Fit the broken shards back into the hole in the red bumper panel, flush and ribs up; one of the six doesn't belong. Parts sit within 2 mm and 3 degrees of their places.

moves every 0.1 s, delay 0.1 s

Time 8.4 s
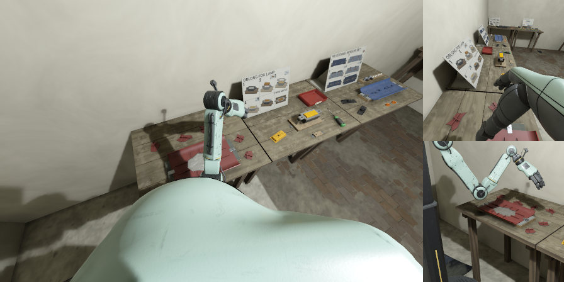C557 R524640392487587547599508513115t519487648i527625649m505626650r484626645e498651298

hold
R500503500
R500509500e500509500
R500517500e500518500
R500523500e500522499
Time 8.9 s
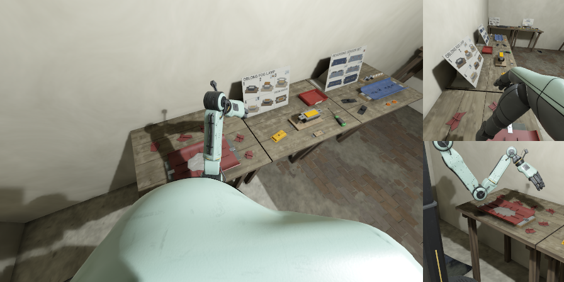C556 R524640393486587547599508513115t519487648i527625649m505626650r484626645e498650298

R500525500e500522497
R500523500e500521498
R500520500e500520500
R500516500e500519502
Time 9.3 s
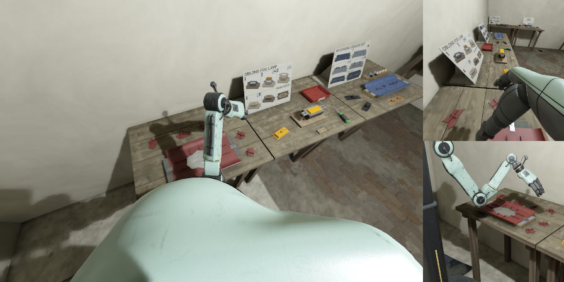C557 R524642392486587547599508513115t519487648i527625649m505626650r484626645e498650297

R500510500e500515505
hold
hold
hold
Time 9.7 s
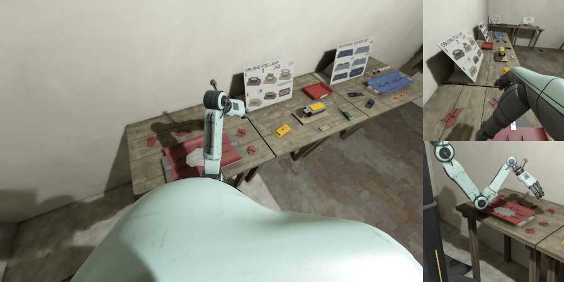C557 R524639392487587547599508513115t519487648i527625649m505626650r484626645e498651298

hold
hold
Rm500499500
Ri498500500m500486501r500492501
Ri495500500m501449484r500462497
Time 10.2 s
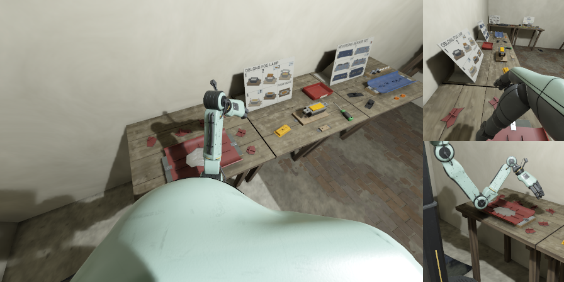C557 R524640392486587547599508513115t519487648i527625649m505625650r484626645e498651298

Ri493500499m502433456r502429468
Rm502450448r502438444
Rm502480463r504468442
hold
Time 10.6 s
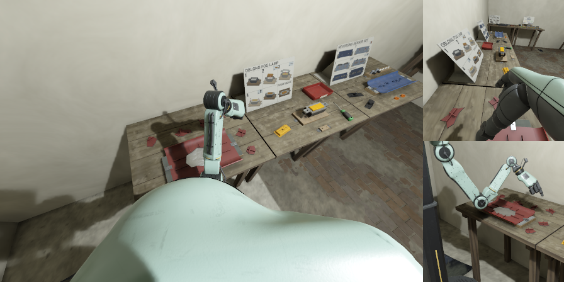C557 R524639392487587547599508513083t519487647i520625648m507555602r486551601e498651298

Rm500498492
Rm500500494r500500497
Rm500500496
hold
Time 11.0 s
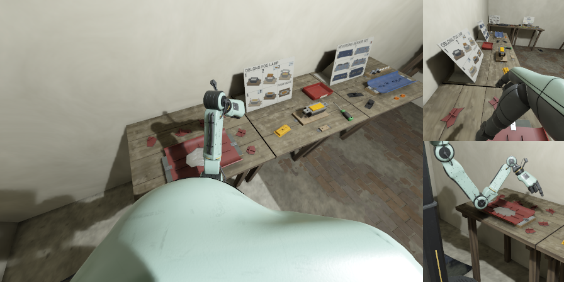C557 R524639392487587547599508513083t520487647i520625648m508552590r486549580e498651298

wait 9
R496503502t500503501i500490502
R491506504499501499500t500507501i500487502
R484512508498502498500t500510501i500486501
R477517513497502497500t500510500i500489500
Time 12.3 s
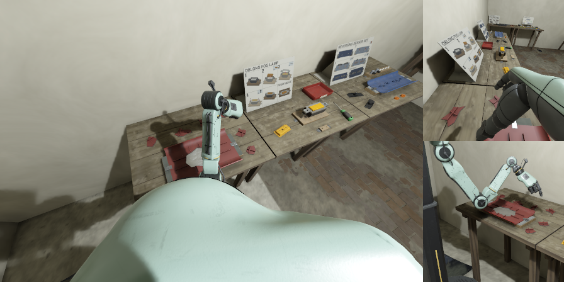C557 R521641394488588546599507512072t520492649i520614650m508552590r486549580e496651298

R469523517497502496500t500510500i500489499
R463528519496503496500t500510500i500490494
R461532520496503496500t500510500i500490488
R462534520496503496500t500510496i501491484
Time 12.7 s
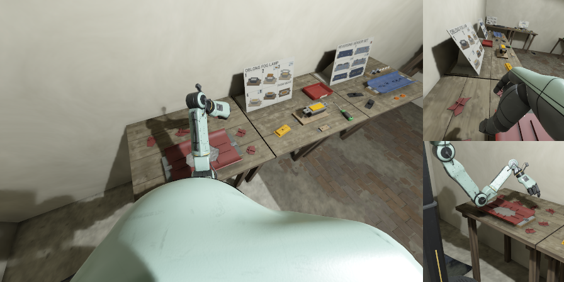C557 R507653401495591541600502508051t520505649i520598646m508552590r486549580e489650300

R464536519496503496500t500510489i502491487
R466536518496503496500t501510484i502491493
R469537516497502497500t502509484i502491498
R473537514498501497500t502509490
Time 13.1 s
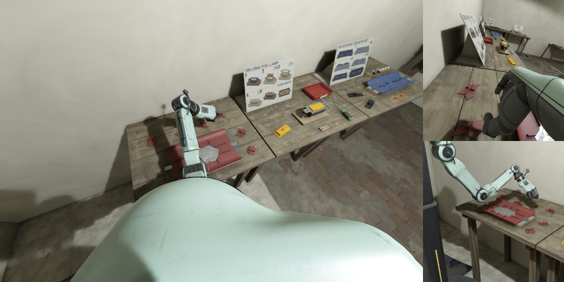C557 R492669409503594535600496503030t521520635i522586631m508552590r486549580e481646304

R482533509498501498500t501510496i501495500
R490527505t500509499i500495500
R495518502
R498510500500500500500t500502500
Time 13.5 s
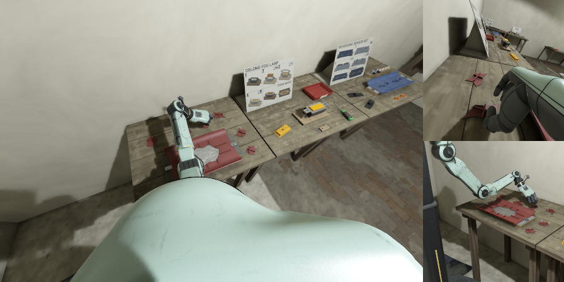C557 R485683413506594533600493502015t522531629i523578631m508552589r486549580e476642308

R500504500t500501500
Rt500502500
Rt500500499i500499499
Rt501503499i501496499m500500498r500500498
R500501500t500501500i500499500m500500501r500499500
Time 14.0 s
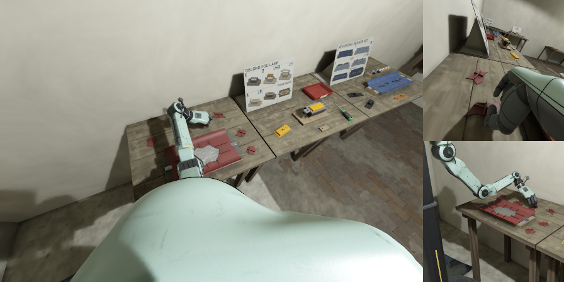C557 R485684413506594533600493502012t522534628i523577630m508552589r486549580e476642308

R500502500t500502500i500498500m500500499r500500499
R500504500t500501501i500502501m500500501r500500501
R500505500i500502500
R500505500
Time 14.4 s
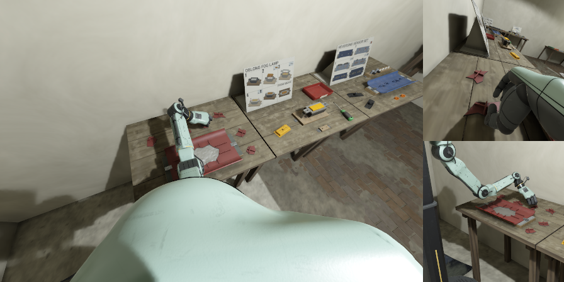C557 R485686413506594533600493502009t522536629i524576631m508552589r486549580e476642308

R500505500
R500506500
R500506500
R500505500
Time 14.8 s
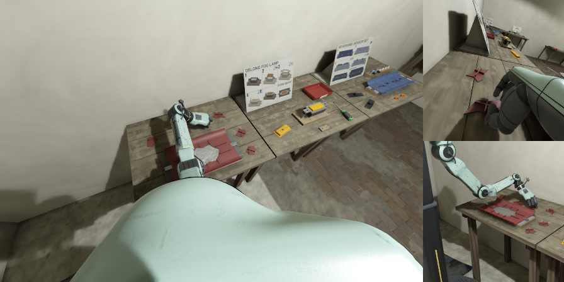C557 R485688413506594533600493502010t522536629i524577630m508552589r486549580e476643308

R500505500
R500505499500500501500
R500505499
R500505500
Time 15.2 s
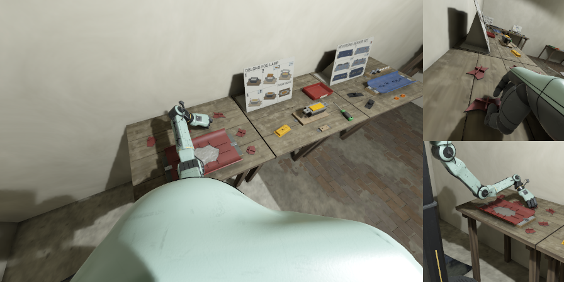C557 R485691413505594533600494502010t522536629i524577630m508552589r486549580e476643308

R500505500
R500505500
R500504500
R500502500
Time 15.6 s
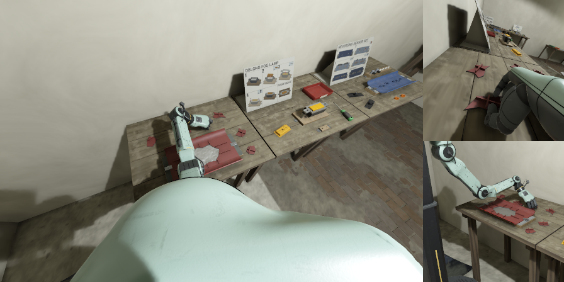C557 R485693413505594532600494502010t522536629i524577630m508552589r486549580e476643307

R500501500
R500502500
hold
R500503500t500499500
hold
R500504500t499499500
hold
R500500500t499498501
hold
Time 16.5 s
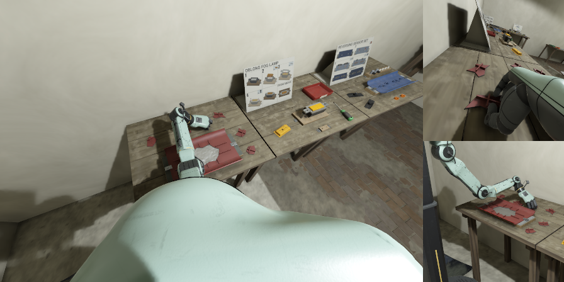C556 R484694413505594533600494502009t523536628i524577630m508552589r486549580e476643308

hold
Rt499499501
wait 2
R500500500t500501500i500498500
R500499500t500504500i500495500
hold
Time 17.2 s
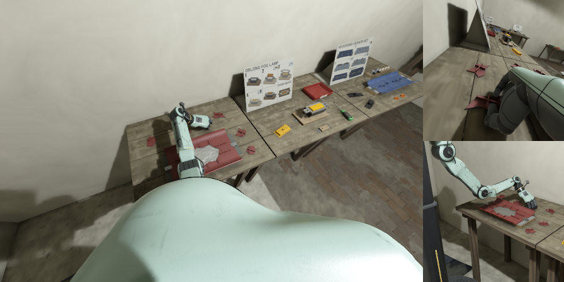C557 R484693413505594533600494502009t522536628i524576630m508552589r486549580e476643308

Ri500495500
Rt500502500i500495500
Ri500495500
Rt500502500i501495500
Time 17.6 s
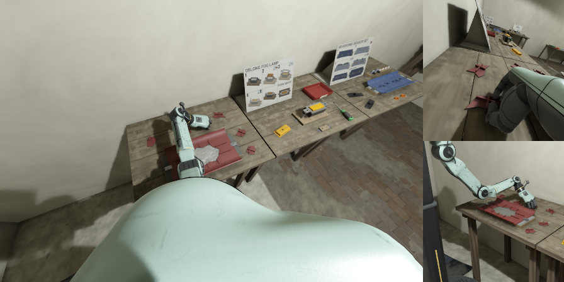C557 R484693413505594533600494502002t522540628i524570631m508552589r486549580e476643308

Rt500503500i501495500
Rt500504500i501495500
Rt500504500i500496500
Rt500504500
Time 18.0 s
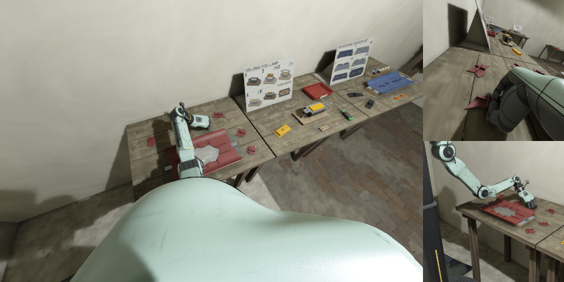C557 R484693413505594533600494502000t522543629i525564631m508552589r486549580e476643308

Rt500501499i500498499
Rt501504497i501494496m500500497r500500497
Rt501508495i502491494m500500496r500500496
Rt502509495i502491494m500500496
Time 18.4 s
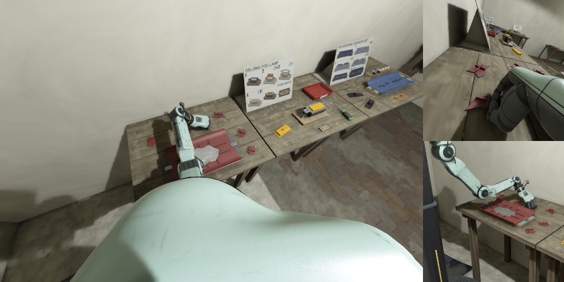C557 R484693413505594533600494502000t522544628i525563630m508552588r486549578e476643308

Rt501510496i502491495m500500496r500500497
Rm500500496r500500497
Rm500500496r500500497
Rm500500496r500501497
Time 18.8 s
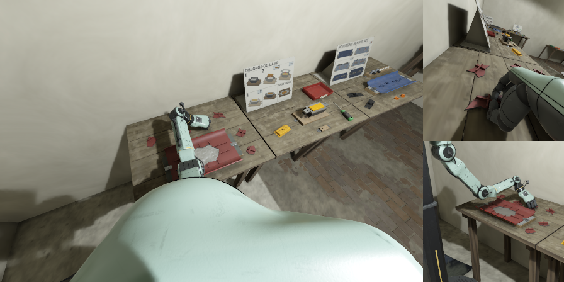C557 R484693413505594533600494502000t522545628i527563631m508552582r486549574e476643308

R500499500m500500496r500501497
R500494499
R500488498500498500500m500501497r500501497
R499484492500492500500
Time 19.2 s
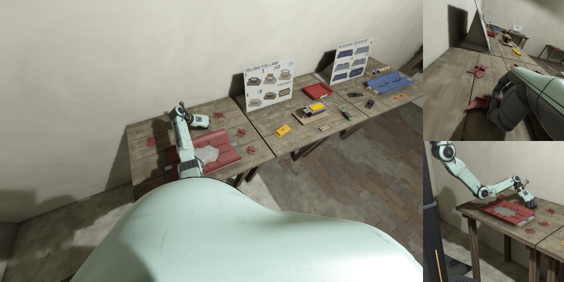C557 R484691413505594533600494502000t522546628i527562631m508552578r486550571e476643307

R498481485500487500500
R497482479500483500500m500501499r500501498
R497485476500480500500
R497487474500478500500
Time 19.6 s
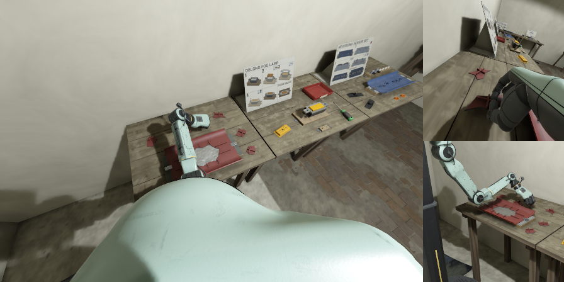C557 R483684406498594533597494524000t522546628i527562631m508554576r486551568e479650298

R496488471500475500500
R495488469500473500500
R495489467500472500500
R495491467500471500500
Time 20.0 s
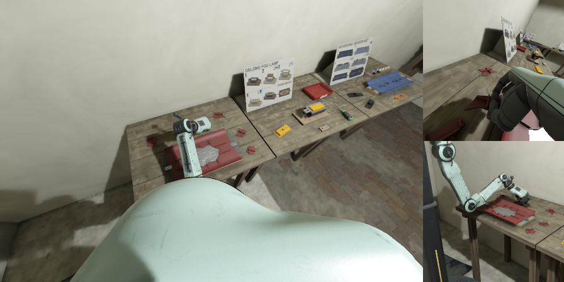C557 R481678393486595529581494559000t522545628i527563631m508554575r486551567e486659280

R495493467500471500500
R495495467500471501500
R495496467500471501500
R494497467500471501500
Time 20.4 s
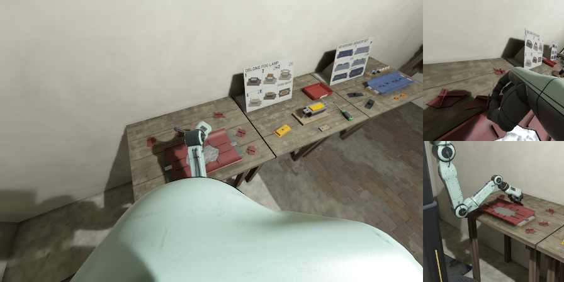C557 R478675377475595521548493588000t522545628i527563631m508554575r486551567e492663263

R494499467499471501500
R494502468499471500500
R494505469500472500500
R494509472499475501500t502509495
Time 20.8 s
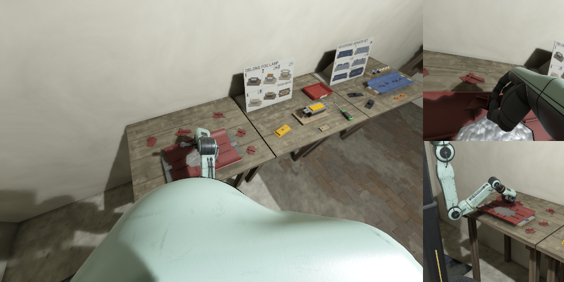C557 R475675362469595508506493600000t522545628i527563631m508554575r486551567e495664252

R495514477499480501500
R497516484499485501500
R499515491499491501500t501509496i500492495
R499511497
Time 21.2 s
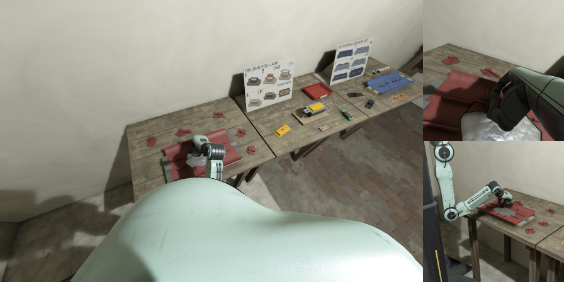C557 R473680353468595500478493597000t523547627i527561630m508554575r486551567e494664247

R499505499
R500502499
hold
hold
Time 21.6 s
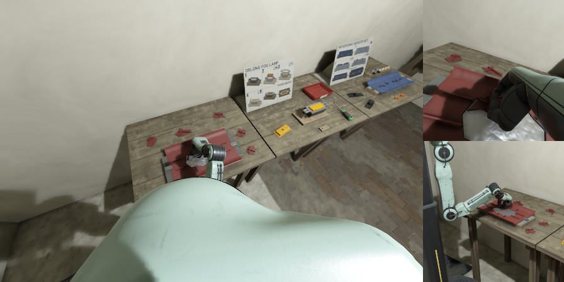C557 R473683352467594499477493597000t522547628i525561630m508554575r486551567e494664246

R501497501501501500500
R502494501503502500500t502504498i501498497m500499503r500499503
R504493500506504500500t500496500i499508500m500496506r500497508
R505494500508506501500t500491501i498513500m500500509r500498507
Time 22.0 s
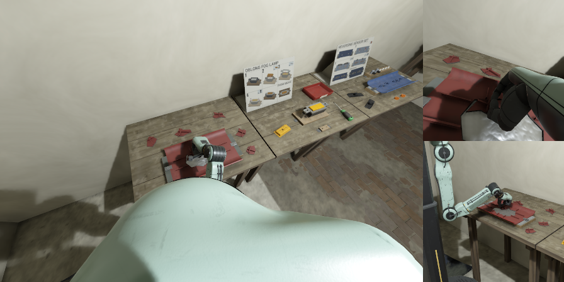C557 R473681353467594503479490597000t522547627i526562630m508553577r486551569e494664244

R504499500506504501500i498512501m500502509r500499507
R502504500t500494501m500501508r500500506
R500504501501501500500
hold
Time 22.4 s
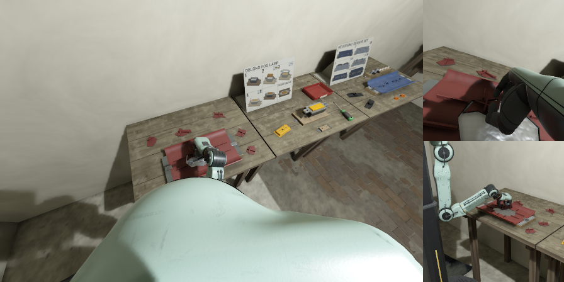C556 R475681353467594511484483597007t522538629i524575630m508553588r486549579e493664239

hold
hold
R500506500499500500500
R500511500498500501500
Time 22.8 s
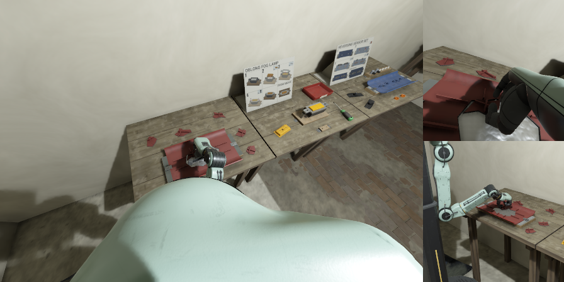C556 R475681353467594511485483597007t522538629i524575630m508552589r486549580e493663238

R500511500
R500508500
R500505500
R500503500
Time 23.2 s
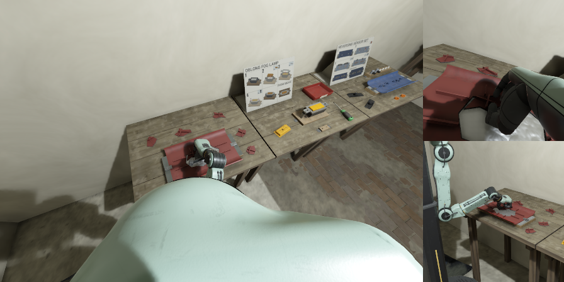C557 R475686353466594509485485598007t522538629i524575630m508552589r486549580e493663238

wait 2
R500500500
hold
Rt500503500i500499500
Rt500506500i500496500
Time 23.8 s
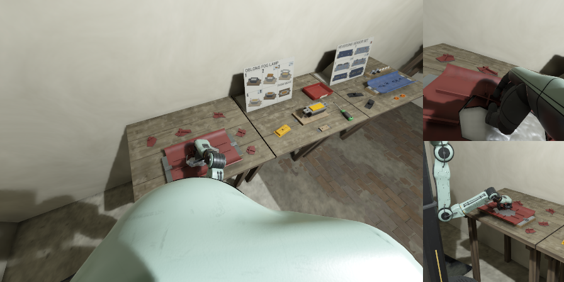C557 R475686353466594510485484598007t522538629i524575630m508552589r486549580e493663237

hold
Ri500496500
Rt500502500i500496500
Rt500502500i500496500
